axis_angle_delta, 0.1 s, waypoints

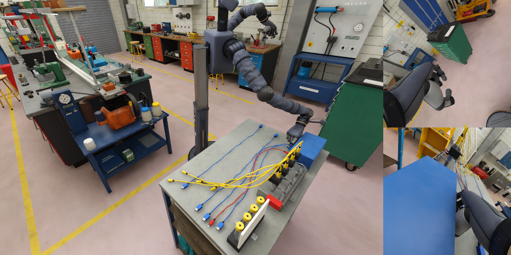R 341 -635 31, -9 -20 -97, -88 -45 18, 0, tips 15 39 104, 17 67 109, 5 33 85, -10 43 56, -22 42 51. L 409 -19 546, 0 0 -100, -100 0 0, 13, tips 17 -27 106, 17 -67 107, 6 -43 74, -10 -40 66, -21 -39 60. Base. Camera -421 -1332 807, 13 80 -59, 98 -19 -4

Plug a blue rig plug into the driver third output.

right position: 0.3 -0.3 -0.1; rotation: 0.71 -0.18 0.69 0.9; thumb: 0.6 2.4 -2.0; index: 1.0 -3.8 -3.1; middle: 0.0 0.0 -0.1; ring: 0.0 0.0 0.0; little: 0.1 -0.1 0.1
left position: 0.2 -0.2 -0.1; rotation: 0.66 0.74 0.11 0.1; gripper: 1.3; thumb: 0.0 0.0 0.0; index: 0.0 0.0 0.0; middle: 0.0 0.0 0.0; ring: 0.0 0.0 0.0; little: 0.0 0.0 0.0
base: 0.0 0.0 -0.1
